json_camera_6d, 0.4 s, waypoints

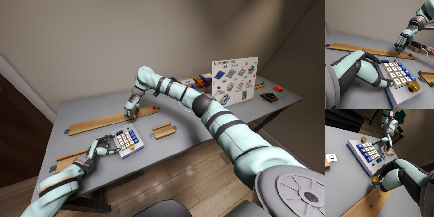R -149 35 558, -7 70 71, -67 49 -56, 14, tips 13 25 104, 20 51 106, 5 51 105. L -209 151 472, 68 4 74, 56 62 -55, 39, tips 16 -4 105, 15 -75 106, 6 -37 61. Base. Camera 490, 8 -71 -70
{"right": {"position": [-0.149, 0.035, 0.558], "rotation": [0.741, 0.512, -0.434, -0.667, 0.491, -0.560], "gripper": 0.014, "thumb": [0.013, 0.025, 0.104], "index": [0.020, 0.051, 0.106], "middle": [0.005, 0.051, 0.105]}, "left": {"position": [-0.209, 0.151, 0.472], "rotation": [0.482, -0.781, -0.397, 0.558, 0.623, -0.548], "gripper": 0.039, "thumb": [0.016, -0.004, 0.105], "index": [0.015, -0.075, 0.106], "middle": [0.006, -0.037, 0.061]}, "base": [0.000, 0.000, 0.000]}

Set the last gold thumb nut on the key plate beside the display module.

{"right": {"position": [-0.187, 0.063, 0.515], "rotation": [0.994, 0.108, -0.011, -0.084, 0.700, -0.709], "gripper": 0.000, "thumb": [0.013, 0.031, 0.103], "index": [0.019, 0.047, 0.104], "middle": [0.005, 0.049, 0.104]}, "left": {"position": [-0.209, 0.154, 0.476], "rotation": [0.483, -0.785, -0.388, 0.557, 0.617, -0.555], "gripper": 0.039, "thumb": [0.012, -0.004, 0.105], "index": [0.012, -0.074, 0.106], "middle": [0.006, -0.037, 0.061]}, "base": [0.000, 0.000, 0.000]}
